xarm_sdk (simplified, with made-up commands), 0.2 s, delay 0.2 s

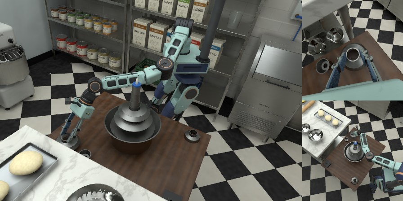R 691 435 71, 49 32 -81, 57 -82 2, 49. Base. Camera 537 1191 866, -24 -76 -60, -97 21 12
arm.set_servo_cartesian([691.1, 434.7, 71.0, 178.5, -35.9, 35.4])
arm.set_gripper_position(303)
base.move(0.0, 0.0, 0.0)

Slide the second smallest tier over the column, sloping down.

arm.set_servo_cartesian([653.7, 434.2, 157.7, 178.0, -35.7, 40.4])
arm.set_gripper_position(219)
base.move(0.0, -0.1, 0.0)
